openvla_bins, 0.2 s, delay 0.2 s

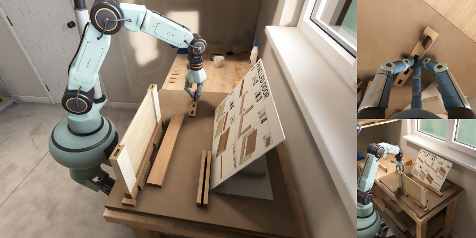R 86 -116 972, 5 75 65, 98 8 -17, 4, tips 0 -14 146, 7 5 146, -6 5 145. Base. Camera 628, -5 -76 -65

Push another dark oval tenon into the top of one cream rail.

115 115 100 128 127 127 0 128 128 128 128 128 128 128 128 128 128 128 128
